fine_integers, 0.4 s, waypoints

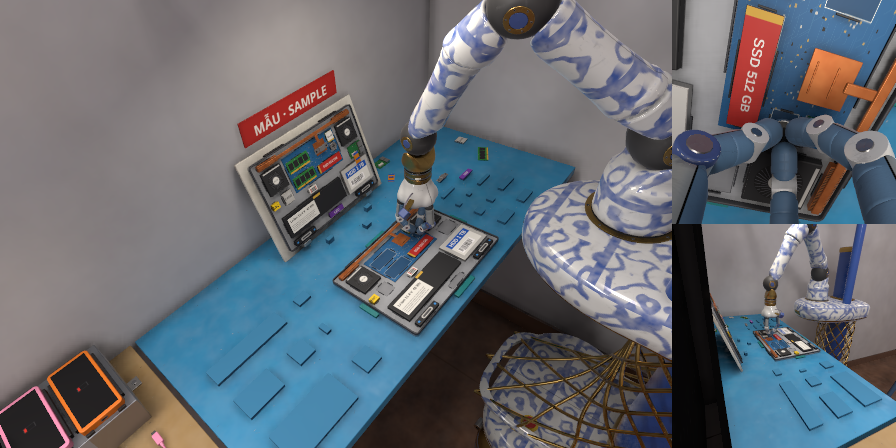R 448 138 34, 0 1 -100, 97 -24 0, 5, tips 0 -10 146, 9 5 146, -10 6 146. Base. Camera 4 794 775, 56 -49 -67, -74 -67 -12
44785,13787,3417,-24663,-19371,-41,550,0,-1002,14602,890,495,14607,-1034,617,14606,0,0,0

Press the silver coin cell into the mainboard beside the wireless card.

44804,13885,2624,-24683,-19393,-12,0,0,-575,14401,360,190,14327,-475,302,14312,-2,9,0
